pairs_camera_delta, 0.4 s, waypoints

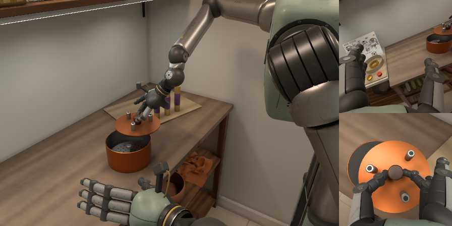R -129 15 1114, -63 65 41, -2 -55 84, 26, tips 0 -22 144, 23 89 140, 0 21 146, -23 77 145. L -110 159 569, -74 -19 65, 66 4 75, 126, tips 0 76 145, 23 -74 147, 0 -74 147, -23 -74 147. Base. Camera 722, 1 -88 -48

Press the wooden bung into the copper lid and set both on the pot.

R: position x=-13 y=+14 z=-22 rotation rx=+2.0 ry=+0.5 rz=-0.8 grip=-15 thumb thumb_x=+0 thumb_y=+30 thumb_z=-14 index index_x=+0 index_y=+1 index_z=+0 middle middle_x=+0 middle_y=-44 middle_z=-26 ring ring_x=+0 ring_y=+0 ring_z=+0 | L: position x=+1 y=-1 z=+0 | base forward=+0 left=+0 turn_left=+0.0
